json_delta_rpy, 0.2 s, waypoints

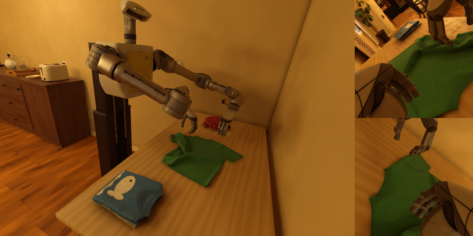R 396 126 846, -19 -6 -98, 96 -24 -17, 59, tips 12 13 134, 25 88 135, 7 89 135, -12 89 131. L 608 206 851, 0 0 -100, 18 98 0, 48, tips 13 -19 134, 25 -83 135, 7 -83 135, -11 -84 131. Base. Camera 716 -770 1313, -37 84 -39, 90 43 8

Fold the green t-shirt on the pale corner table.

{"right": {"position": {"x": 8.7, "y": 5.6, "z": 0.2}, "rotation": {"roll": 2.1, "pitch": -7.0, "yaw": -4.7}, "thumb": {"thumb_x": -0.2, "thumb_y": 0.8, "thumb_z": 0.0}, "index": {"index_x": 0.0, "index_y": 0.1, "index_z": 0.0}, "middle": {"middle_x": 0.0, "middle_y": 0.1, "middle_z": 0.0}, "ring": {"ring_x": 0.0, "ring_y": 0.2, "ring_z": 0.0}}, "left": {"position": {"x": -0.1, "y": -0.6, "z": 0.3}, "rotation": {"roll": 0.1, "pitch": 0.0, "yaw": 0.2}, "thumb": {"thumb_x": 0.3, "thumb_y": -0.1, "thumb_z": 0.0}, "index": {"index_x": 0.0, "index_y": -0.1, "index_z": 0.0}, "middle": {"middle_x": 0.0, "middle_y": 0.6, "middle_z": 0.0}, "ring": {"ring_x": 0.0, "ring_y": 0.4, "ring_z": 0.0}}, "base": {"forward": 0.1, "left": 0.1, "turn_left": 0.0}}
